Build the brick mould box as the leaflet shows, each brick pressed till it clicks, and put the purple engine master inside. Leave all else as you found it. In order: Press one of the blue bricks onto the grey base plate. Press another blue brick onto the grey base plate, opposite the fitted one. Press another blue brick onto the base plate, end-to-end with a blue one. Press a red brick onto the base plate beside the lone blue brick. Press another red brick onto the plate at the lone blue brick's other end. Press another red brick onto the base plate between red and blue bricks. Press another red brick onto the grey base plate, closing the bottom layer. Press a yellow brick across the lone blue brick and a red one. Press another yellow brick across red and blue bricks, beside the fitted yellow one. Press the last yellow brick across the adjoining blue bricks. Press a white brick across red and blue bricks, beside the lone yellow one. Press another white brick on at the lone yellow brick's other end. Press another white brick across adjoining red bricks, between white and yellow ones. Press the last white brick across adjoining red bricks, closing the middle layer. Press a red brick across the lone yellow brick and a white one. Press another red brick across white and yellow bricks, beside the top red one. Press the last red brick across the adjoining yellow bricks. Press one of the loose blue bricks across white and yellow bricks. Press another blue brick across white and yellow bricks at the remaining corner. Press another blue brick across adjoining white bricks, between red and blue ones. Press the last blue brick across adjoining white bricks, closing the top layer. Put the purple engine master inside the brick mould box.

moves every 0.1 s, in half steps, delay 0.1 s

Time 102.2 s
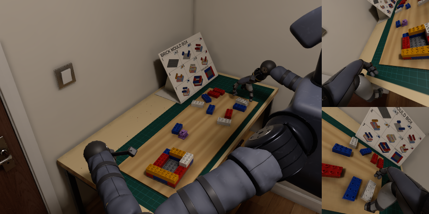C533 R601694571500600500432500573081t515499624i523594625m507595625r490540566l478539560e670659496 L447681426500600500512500401042t515482624i523425625m507425625r490460566l479461560e485629332

hold
hold
R499516499t500505500i500496500m500495500
R500532500t500506500
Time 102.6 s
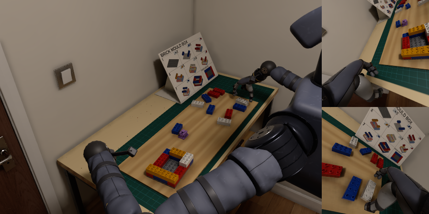C533 R601695571500600500432500573080t515499624i523594625m507594625r490540566l478539560e670659495 L447681425500600500512500401042t515482624i523425625m507425625r490460566l479461560e485629332

R500528500t500506500i500496500m500494500
R500516500t500506500i500495500m500495500
Rt500506500m500495500
Rt499505500i500495500m500495500
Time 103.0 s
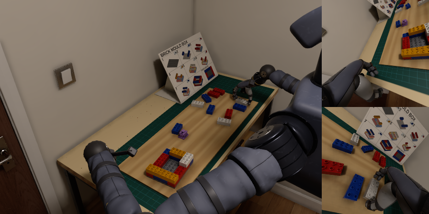C533 R600700571500600500432500573066t516506624i523588625m507587625r490540566l478539560e669661494 L447681425500600500512500401042t515482624i523425625m507425625r490460566l479461560e485629332

Rt499505500i500495500m500495500
R499494499t499500500m500500501
R495462493499498501500t500502500i501500500m500500501
R486430485499494501500t501514499i500495500m500494499r500500499l501500499
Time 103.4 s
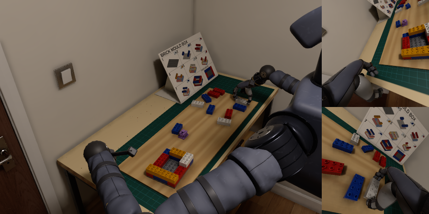C533 R600697570500600500431500573062t515508624i524584625m507585626r490540566l478539560e670660495 L447681426500600500512500401042t515482624i523425625m507425625r490460566l479461560e485629332

R471428472500486500500t502527496i499489499m499488497r500500497l501500497
R456448456500478500500t503533494i498484498m499484496
R438472440500468500500r500500497l501500497
R425490428500462500500t502533494i499482498m500483497r500500497l500500498
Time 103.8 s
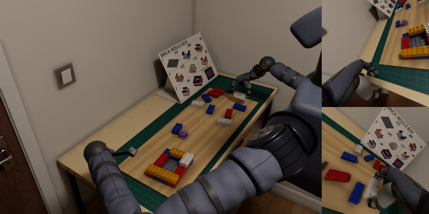C533 R593685563500600500423500564058t515511624i523584625m506584625r490540563l479539557e670657498 L447681425500600500512500401042t515482624i523425625m507425625r490460566l479461560e485629332

R408498413500454500500t502533493l500500498
R396500400499448501500i499483498r500500497l500500498e450518511
R389500393499444501500e436522512
R386500391500442500500r500500497l500501498e423520512
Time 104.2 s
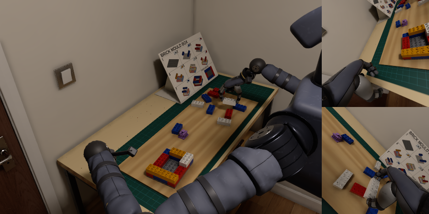C533 R569685540500600500404500527057t515511624i524583625m506583625r491540560l479539554e659661501 L448681425500600500512500401042t515482624i523425625m507425625r490460566l479461560e485630332

R386498391500442500500e411518512
R384500389499442501500
R386500388499444501500r499501498l500501498
R387498389499444501500
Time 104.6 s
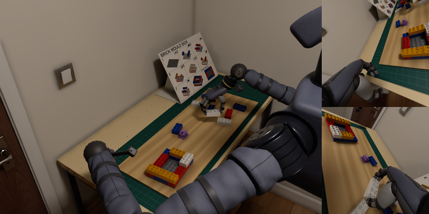C533 R544685516500600501401500483057t515511624i524583625m506583625r490540558l479541552e638664503 L447681426500600500512500401042t515482624i523425625m507425625r490460566l479461560e485629332

R386500391499442501500
R386500391500442500500r500502499l500501499
R387498392500444500500
R393498397499448501500
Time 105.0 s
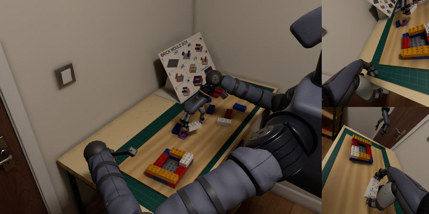C533 R522685495501600501415501447057t515511624i524583625m506583625r490542556l478542551e610662500 L447681425500600500512500401042t515482624i523425625m507425625r490460566l479461560e485629332

R404498407499452501500
R419500420499458501500
R437500436499468501500
R452502452499476501500
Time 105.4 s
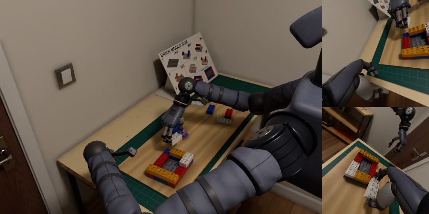C533 R502685475501600500438500421057t515511624i524583625m506583625r490543556l478542550e588655493 L447681425500600500512500401042t515482624i523425625m507425625r490460566l479461560e485629332

R467508468500484503500
R480512480501490501500
R492508491
hold
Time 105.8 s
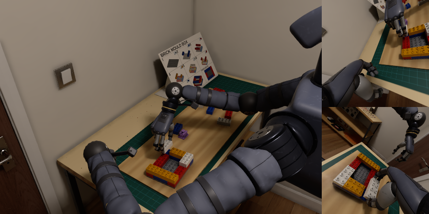C533 R495687469500600500448501415057t515511624i524583625m506583625r490543556l478542550e582652489 L447681425500600500512500401042t515482624i523425625m507425625r490460566l479461560e485629332

R501500501499500501500
R501500501
hold
R500500500
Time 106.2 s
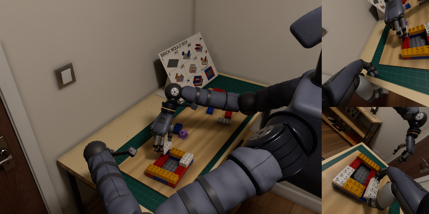C533 R495687469500600500448500415057t515511624i524583625m506583625r490543556l478542550e582652489 L447681425500600500512500401042t515482624i523425625m507425625r490460566l479461560e485629332

R501510501
R503520500500498500500
R506524500
R505520497
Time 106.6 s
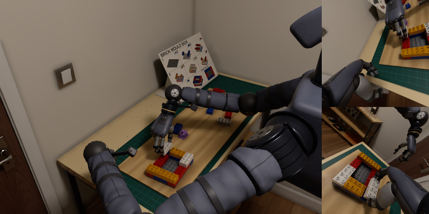C533 R496690469500600500448500414057t515511624i524583625m506583625r490543556l478542550e583654488 L447681425500600500512500401042t515482624i523425625m507425625r490460566l479461560e485629332

R504518498
R500514500
hold
R500504500
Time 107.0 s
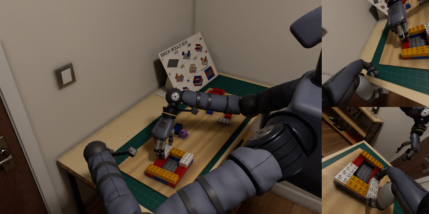C533 R496693468500600500448500414057t515511624i524583625m506583625r490543556l478542550e583655488 L447681425500600500512500401042t515482624i523425625m507425625r490460566l479461560e485629332

hold
hold
R500518500
R500530500
R501536501
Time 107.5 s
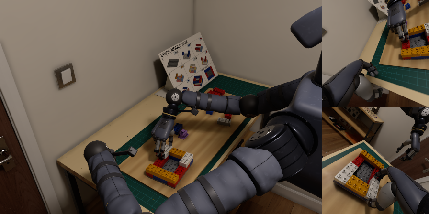C533 R496694468499600500448499414057t515510624i524583625m506583625r490543556l478542550e583655487 L448680425499600500512500401042t515482624i523425625m507425625r490460566l479461560e485629332

R501540501
R501538501
R501540501
hold
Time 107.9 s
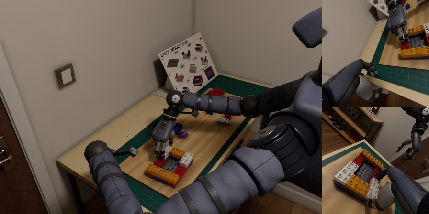C533 R496695468498600499448498414058t515509624i523582625m507582625r490543556l478542550e583655487 L448680425499600500512500401042t515482624i523425625m507425625r490460566l479461560e485629332

hold
R502520504t502527496i499489499m500489498
R502502504t500509500i500496500m500496500
R500498503t500499500i500501500m500501500
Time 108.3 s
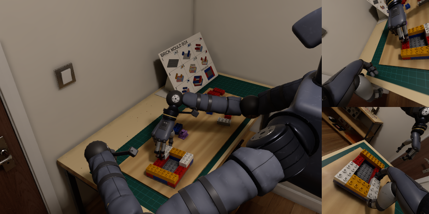C533 R496694468499600499448499414058t515509624i523582625m507582625r490543556l478542550e584655487 L448681425500600500512500401042t515482624i523425625m507425625r490460566l479461560e485630332

R501494501t500498500i500502500m500502500
R503482503t500497500i500503500m500503500
R503468503t500496500i500504500m500503500
R510462509t500493500i500508500m500508500r500500503l500498504
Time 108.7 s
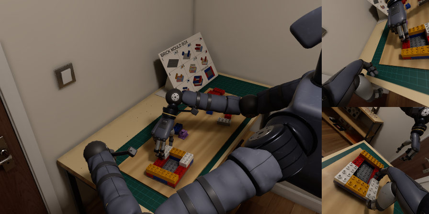C533 R496691469500600500448500414065t515505624i524586625m507585625r490543556l478542550e583654488 L448681425500600500512500401042t515482624i523425625m507425625r490460566l479461560e485629332

R524464518500498500500t500496500i500506500m500506500r500499504l500499503
R545478537500496500500r500498507l501498506
R567492554500496500500t500501500r500499504l501499502
R592498574500496500500r500500504l500500502
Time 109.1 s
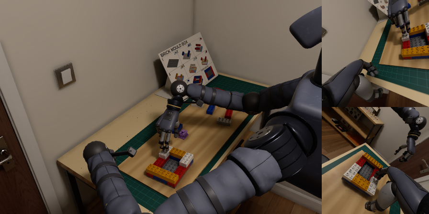C533 R508686478499600500450500413075t515502624i524591625m507591625r490541562l479540556e591656494 L447681425500600500512500401042t515482624i523425625m507425625r490460566l479461560e485629332

R607500587499494499500r500500502l500500502
R615500594499492499500r500500502
R616500595499492499500r500500502
R618502596500492497500r500500502l500500502
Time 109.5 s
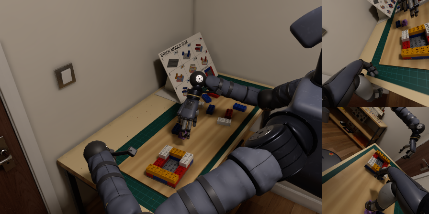C533 R530685496499600500454499411074t515502624i524592625m507591625r490541565l478540558e612658505 L447681426500600500512500401042t515482624i523425625m507425625r490460566l479461560e485629332

R618502596500492497500r500499501
R616500595500492500500r500499501
R612500591500494500500l501499501
R597506578500494497500
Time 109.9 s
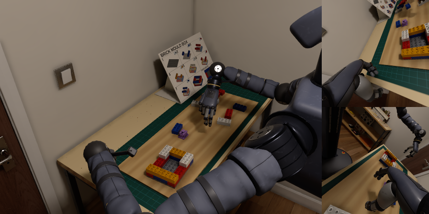C533 R555686516499600500459500409074t515502624i524592625m507591625r490540566l478539560e632654512 L447681425500600500512500401042t515482624i523425625m507425625r490460566l479461560e485629332

R577514563
R554536542499496499500e540482509
R531552525e526492504
R515538513
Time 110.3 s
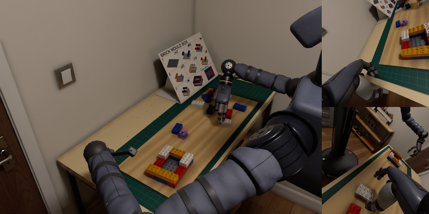C533 R568694527500600499462499408074t515502624i524592625m507591625r490540566l479539560e641651513 L448681425500600500512500401042t515482624i523425625m507425625r490460566l479461560e485629332

R504514504
hold
hold
R499516499t500510500i500490500m500491500
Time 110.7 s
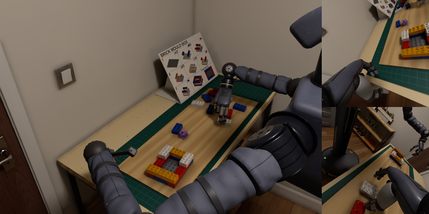C533 R568694527500600500462500408074t515502624i524591625m507591625r490540566l479539560e642651513 L447681425500600500512500401042t515482624i523425625m507425625r490460566l479461560e485630332

R499532499t500513500i500486500m500488500
R500528500t500513500i500487500m500488500
R501528499500500500500t499513500i500487500m500488500
Ri500488500m500488500
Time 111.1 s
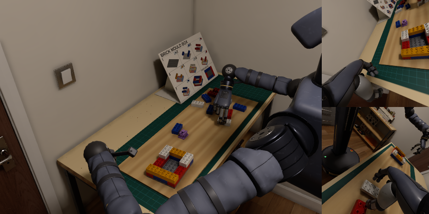C533 R568697527500600502461502408055t515506624i524576625m507577625r490540566l479539560e641652513 L448681425500600500512500401042t515482624i523425625m507425625r490460566l479461560e485629332

Rt500513500i500489500m500488500
Rt500514500i500490500m500488500
R498518496i500496500m500495500
R492488488492504501500t500514500i500496500m500496500
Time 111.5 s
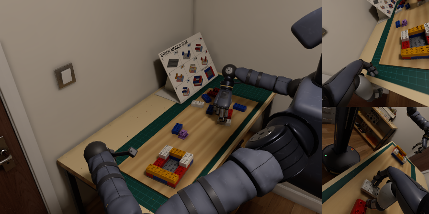C533 R568697527501600504461504408039t515509624i524563625m507563625r490540566l479539560e642652513 L448681425500600500512500401042t515482624i523425625m507425625r490460566l479461560e485630332

R484454475490512502500t500515500
R469434459495524503500t500512500
R457444437499536501500t500511500
R440468411499550501500t500503500i500498500m499497500l500500499
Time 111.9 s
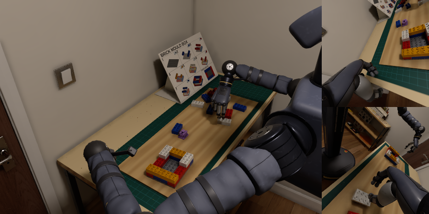C533 R560685516501600501442501419018t515529624i524561625m507562625r490540566l479539560e643653512 L448681425500600500512500401042t515482624i523425625m507425625r490460566l479461560e485630332

R426490394499562501500t501510497i499493498m499493497r500500498l500501498
R418500384499568501500t500501500i500499500m500499500r499500500l500501500
R415500379499570501500t501511498i499497499m500497499r500500498l500500499
R413498378501572501500t499498502i500504502m500504502r500500501l500500501e439558443
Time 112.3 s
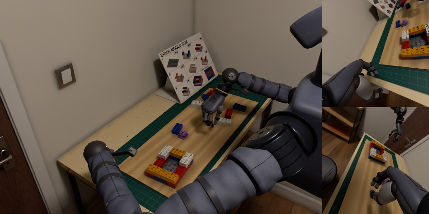C533 R542685491501600500410501457007t516535623i523558624m506558624r490540565l479539559e638662505 L447681426500600500512500401042t515482624i523425625m507425625r490460566l479461560e485630332

R412500376501572501500t500501500i500501500m500501500e418564424
R410500375501572501500t499496501i501503501m500504501e400560408
R412500376501574501500e388548400
R415500382501572501500e386524412
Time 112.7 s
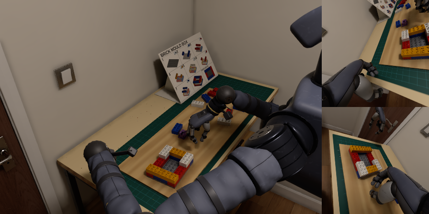C533 R526685467501600500400501504013t515533624i524560625m506561625r490540566l479539560e617674486 L447681425500600500512500401042t515482624i523425625m507425625r490460566l479461560e485629332

R420500389501566501500i500501500e388508409
R434500406501554501500e403498417
R449500425501544501500e422486444
R466506451501530501500e445480478
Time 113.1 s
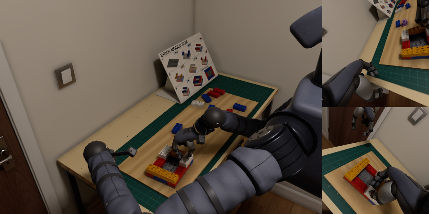C533 R511685446500600500411500545014t515532624i524561625m506562625r490540566l479539560e596674470 L447681425500600500512500401042t515482624i523425625m507425625r490460566l479461560e485630332

R480512471501518501500e466482496
R492510488e485490502
hold
R500500500
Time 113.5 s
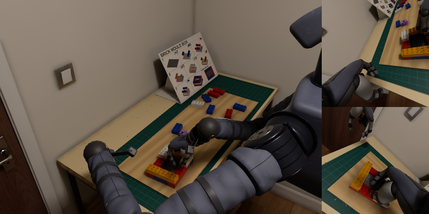C533 R508687443500600500414500552014t515532624i524561625m506562625r490540566l479539560e592671470 L447681425500600500512500401042t515482624i523425625m507425625r490460566l479461560e485629332

hold
R501500501t500495500i500505500m500505500
R508500509500494500500t500487500i500513500m500513500
R515500522500488500500t500484500i500516500m500516500
R531500543499476499500
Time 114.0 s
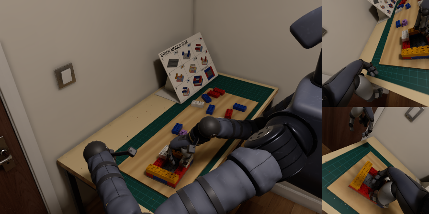C533 R509687445500600501412499548036t515521624i524573626m506573625r490540566l479539560e594671473 L447681425500600500512500401042t515482624i523425625m507425625r490460566l479461560e485630332

R545500564499464499500
R562502587500450500500
R576502605500438500500e617470618
R585500615499432499500
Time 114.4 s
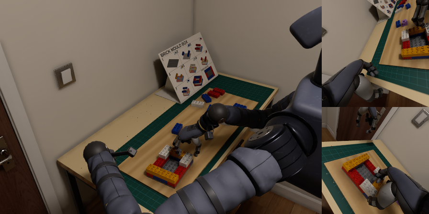C533 R525687466500600501400500507048t515515624i524578625m506578625r490540566l479539560e613669493 L447681425500600500512500401042t515482624i523425625m507425625r490460566l479461560e485629332

R588498621499430499500
R588498624499428499500
R587498625497428500500
R587498625497428500500
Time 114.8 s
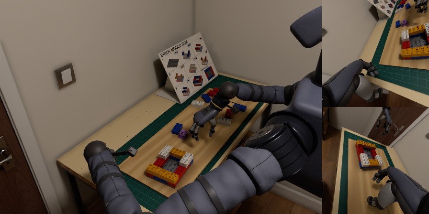C533 R541687489501600501408501461048t515515624i524578625m506578625r490540566l479539560e639653512 L447681425500600500512500401042t515482624i523425625m507425625r490460566l479461560e485629332

R587498625499428501500
R582498621499430501500
R577502612499434499500
R566504594499444499500
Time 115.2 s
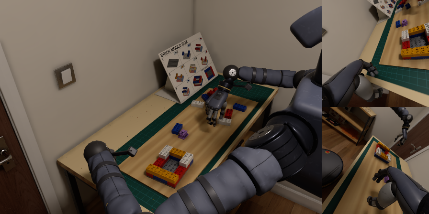C533 R561687517499600500444500417048t515515624i524578625m506578625r490540566l479539560e648642518 L448681425500600500512500401042t515482624i523425625m507425625r490460566l479461560e485629332

R551512575500456497500
R536532550500470497500
R523548528500482497500
R511538512
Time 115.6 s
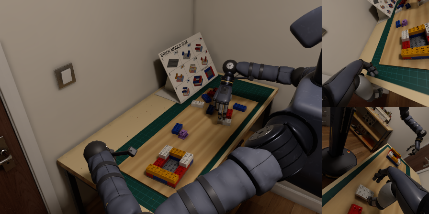C533 R568693527499600500460500408048t515515624i524578625m506578625r490540566l479539560e645642519 L447681425500600500512500401042t515482624i523425625m507425625r490460566l479461560e485629332

hold
hold
hold
R501516501t500505500i500495500m500495500
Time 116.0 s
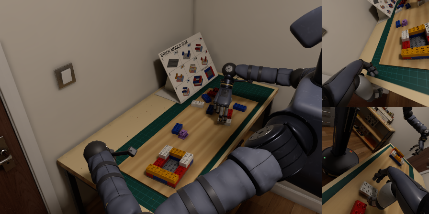C533 R568694527500600500461500408048t515515624i524578625m506578625r490540566l479539560e645642518 L447681425500600500512500401042t515482624i523425625m507425625r490460566l479461560e485629332

R501530501
R501528501t500505500i500495500m500495500
R500516500t500504500i500495500m500495500
Rt500504500i500495500m500495500
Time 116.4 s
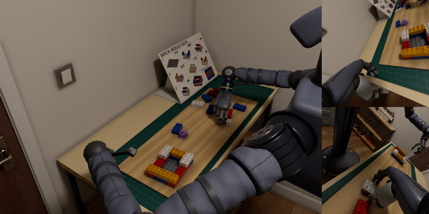C533 R568700527500600500461500408037t515521624i524572625m506572625r490540566l479539560e644644517 L447681426500600500512500401042t515482624i523425625m507425625r490460566l479461560e485629332

Ri500495500m500495500
R500500500t500504500i500495500m500495500
R499494499t500504500i500495500m500495500
R492462491500504500500t500501500i500499500m500499500
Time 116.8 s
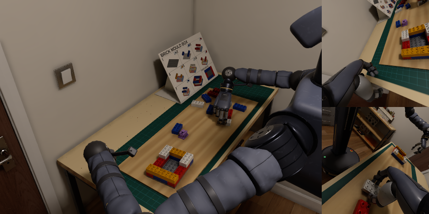C533 R568699527500600500461500408029t515523624i524567626m506567626r490540566l479539560e644644517 L447681425500600500512500401042t515482624i523425625m507425625r490460566l479461560e485629332

R485432478500512500500t501512497i499495498m500495498r500500499l500500499
R471430458500524500500t502524493i498490496m500490495r500500497l500500497
R457446437500536500500t503531489i498485495m500486494l501500497
R440472414500550500500r500500497
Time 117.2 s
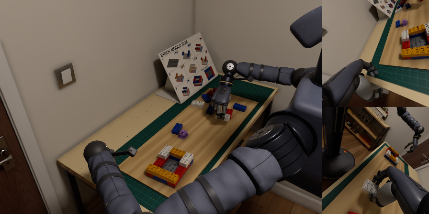C533 R560685516501600501442501419026t515525624i524566625m507566625r490540563l479539557e647642518 L448681425500600500512500401042t515482624i523425625m507425625r490460566l479461560e485629332

R426490397500562500500i498484495m499486494r500500497l501501498
R419498383500568500500l501501498
R415500376499570501500r500500497l500500498
R413502375500572503500r500500497l500500498
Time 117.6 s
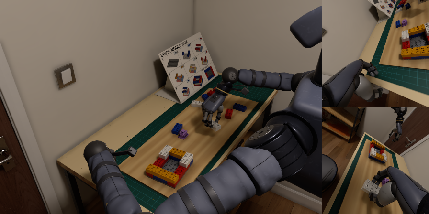C533 R545685494501600500413501451026t515526624i523566625m506566625r490540561l479540555e642649515 L448681425500600500512500401042t515482624i523425625m507425625r490460566l479461560e485629332

R412502376501572501500
R410500375500574503500r500501497l500501498
R409500376500574503500
R414500380501570501500
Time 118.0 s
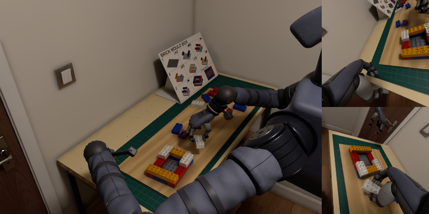C533 R526685467500600499400500504026t515526624i523566625m506566625r490541557l479541552e618664501 L447681426500600500512500401042t515482624i523425625m507425625r490460566l479461560e485629332

R420500389503566500500r500501499l500501499
R433500403503556500500
R449504425501544499500
R467510450500530500500r499501499l500500499e446496447
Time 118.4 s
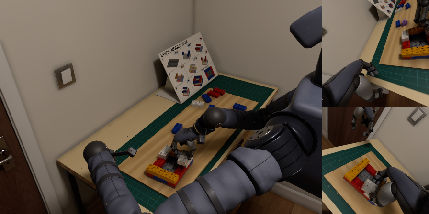C533 R511685447501600500410501544026t515526624i523566625m506566625r490541557l478542551e594669478 L447681425500600500512500401042t515482624i523425625m507425625r490460566l479461560e485629332

R481512470501518501500e466486484
R492508488e483488498
R497502497500502500500e494496500
hold
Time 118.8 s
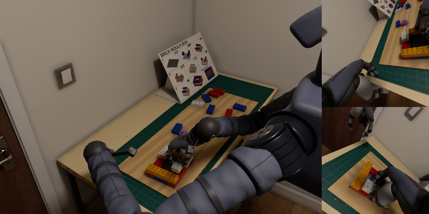C533 R508687443500600500415500552026t515526624i523566625m506566625r490542556l478542551e590667476 L447681425500600500512500401042t515482624i523425625m507425625r490460566l479461560e485629332

hold
R500508497510500495500e483486507
R498514496516498491500e469472510
R497510497512498492500e475474510
R497506497e488484511
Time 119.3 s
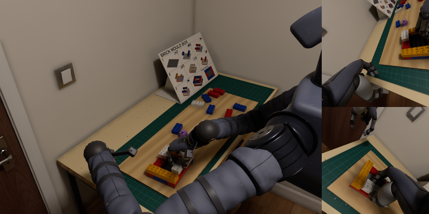C533 R508689442504600508414500551026t515526624i523566625m506566625r490542556l478542551e586663477 L447681425500600500512500401042t515482624i523425625m507425625r490460566l479461560e485629332

R501508501493500505500e505494521
R504510504484500509500e523504526
R504512504486500506500
R503514503493500505500
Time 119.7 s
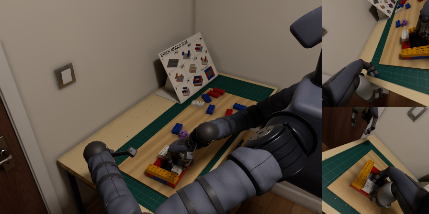C533 R508691442501600501414500551026t515526624i523566625m506566625r490542556l478542551e588663481 L447681425500600500512500401042t515482624i523425625m507425625r490460566l479461560e485629332

R500512500
R500510500500500500500
hold
R501504501
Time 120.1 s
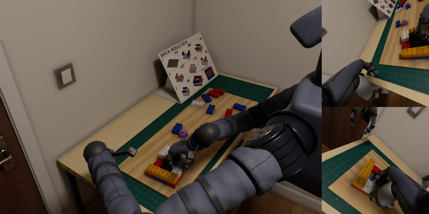C533 R508693442499600500414500551026t515526624i523566625m506566625r490542556l478542551e590664481 L447681425500600500512500401042t515482624i523425625m507425625r490460566l479461560e485629332

hold
hold
R501518501
R501530501t502529490r500501500
R501536501
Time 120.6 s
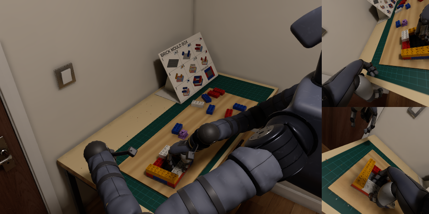C533 R508693442499600500414499551025t515525624i523566625m506566624r490542556l478542551e590664481 L448681425500600500512500401042t515482624i523425625m507425625r490460566l479461560e485629332

R501540501
R501538501
R503532503
R503526503
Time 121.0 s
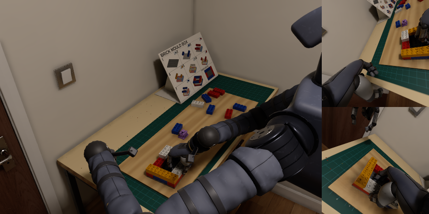C533 R508696442498600500414499551025t514525624i523565625m506565624r490543556l478542551e591665481 L448681425500600500512500401042t515482624i523425625m507425625r490460566l479461560e485629332

hold
hold
R503514503t502516496i499492498m500493498
R503502503t500501500i500499500m500499500
R503500503t500498500i500501500m500501500
